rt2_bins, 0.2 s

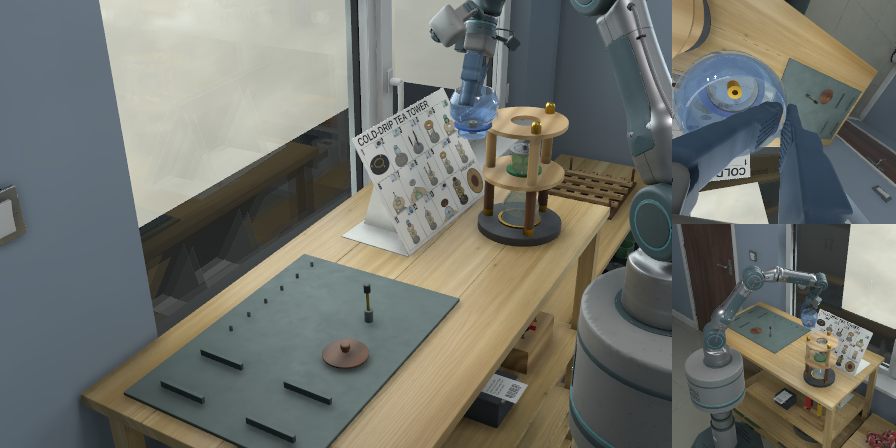R 532 -230 377, -5 43 -90, -12 89 43, 4. Base. Camera -195 1255 946, 52 -72 -46, -82 -57 -4

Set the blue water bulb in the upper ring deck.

0 113 91 148 128 128 128 255 128 128 128
